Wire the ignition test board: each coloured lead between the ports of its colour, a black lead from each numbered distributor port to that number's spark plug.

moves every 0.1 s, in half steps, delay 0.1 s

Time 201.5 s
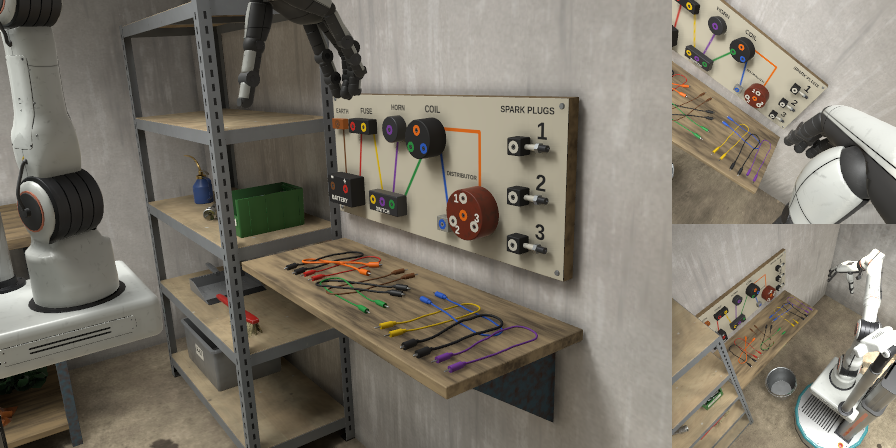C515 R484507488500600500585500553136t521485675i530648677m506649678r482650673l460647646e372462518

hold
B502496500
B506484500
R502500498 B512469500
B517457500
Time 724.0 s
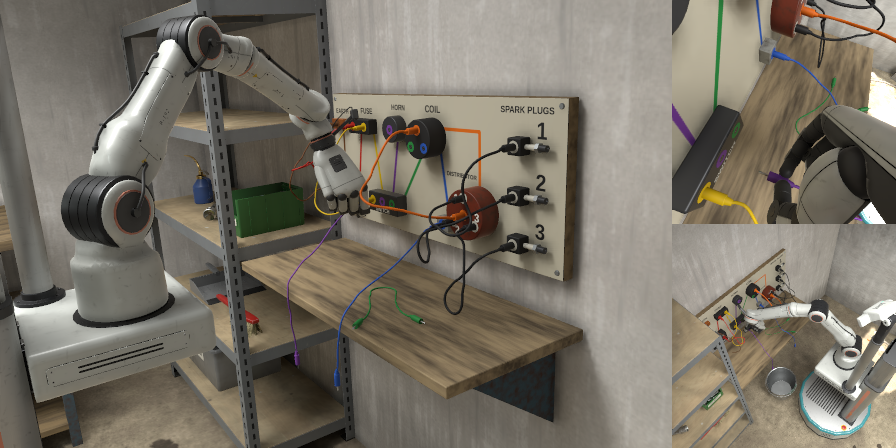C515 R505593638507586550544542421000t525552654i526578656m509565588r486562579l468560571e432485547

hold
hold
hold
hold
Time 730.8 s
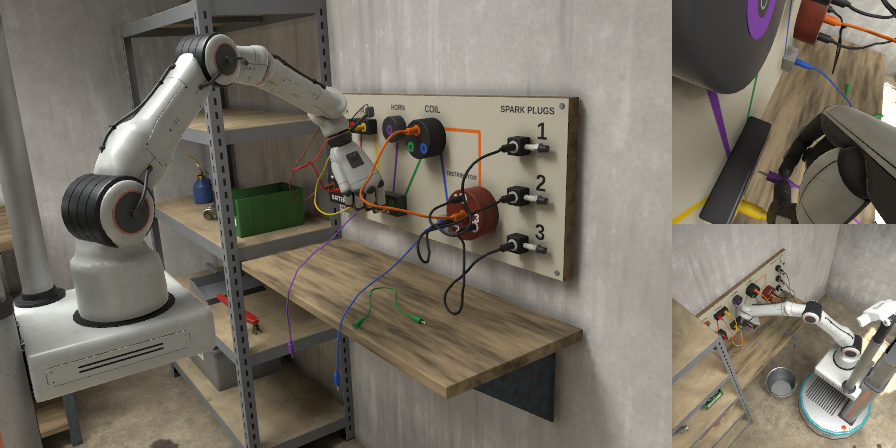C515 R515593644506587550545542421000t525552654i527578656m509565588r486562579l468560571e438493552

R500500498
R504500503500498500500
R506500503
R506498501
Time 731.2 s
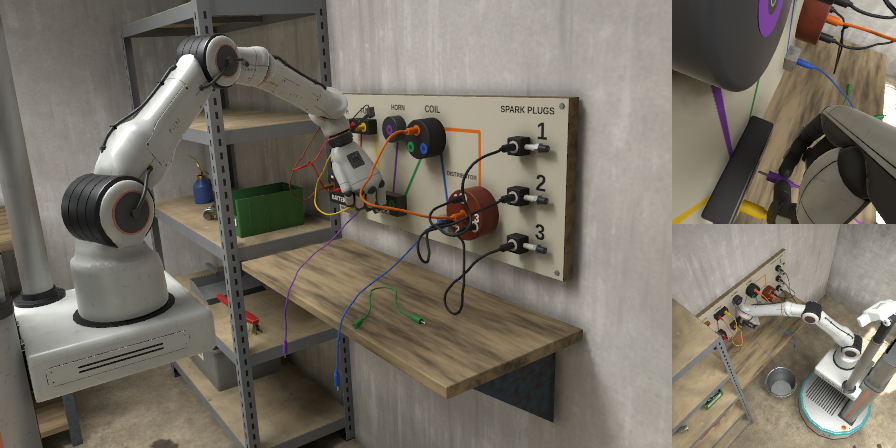C515 R516593645505587550545542422000t525552654i527578656m509565588r486562579l468560571e438493553

R504498499
R502500498
R504500499
R504498499
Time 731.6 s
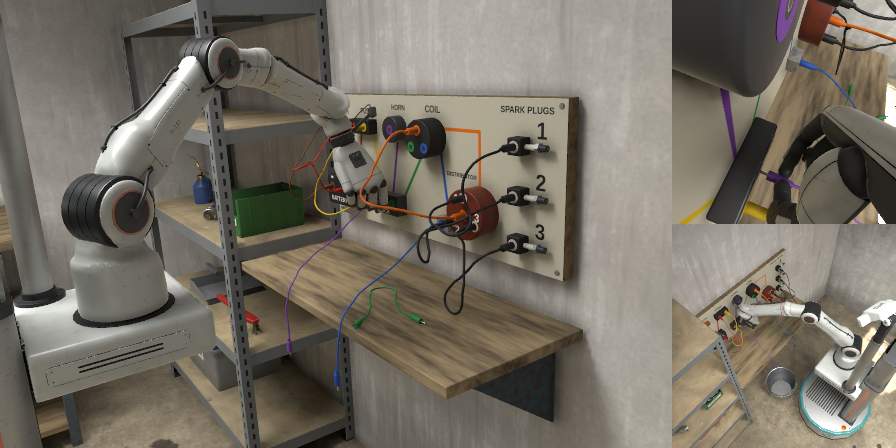C515 R517593646505587550545542422000t525552654i527578656m509565588r486562579l468560571e439494553

R504498501t502512494i501488493m500499501l501500501
R506498501t503515493i502486492
Rt503517491i503484490
Rt504519490i504481488
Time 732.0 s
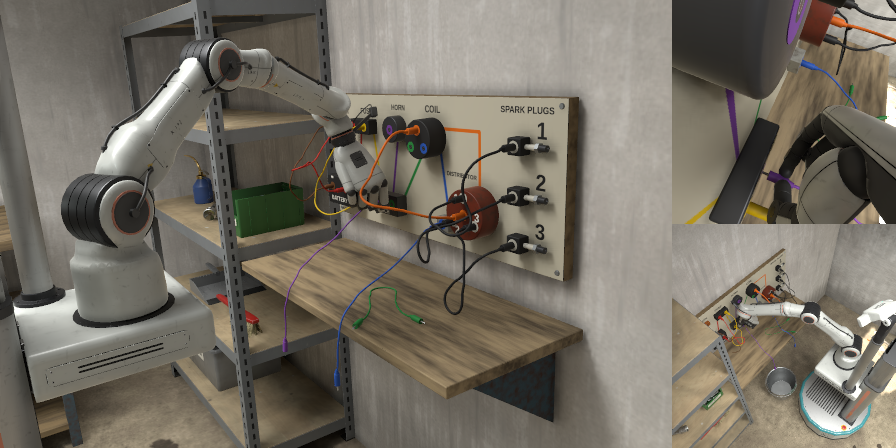C515 R517593646505587550545542421000t525552654i528578656m509564589r486562579l469560572e439495554

R499498496t504522488i503479486
hold
hold
hold
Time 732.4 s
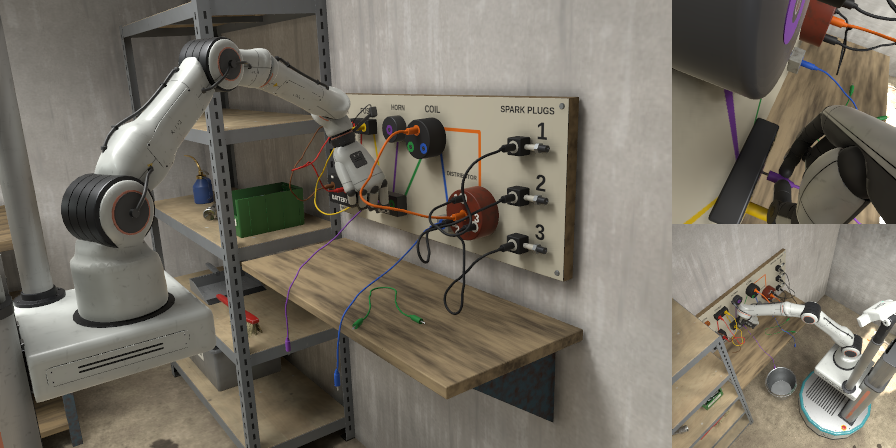C515 R517593646505587550546542422000t525552654i527577656m509564589r486562579l469560572e439495554

hold
hold
Rt504524487i504477485
hold
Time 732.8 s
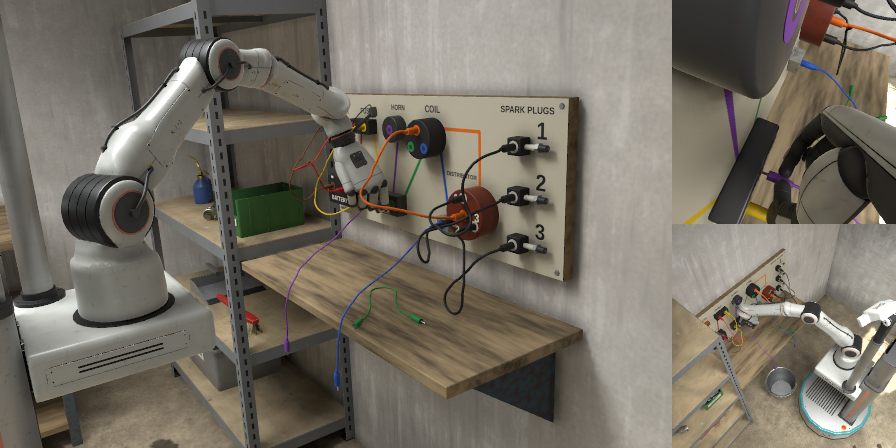C515 R517593646505587550546542422000t525552654i527577656m509564589r486562579l469560572e439495554

hold
hold
hold
hold
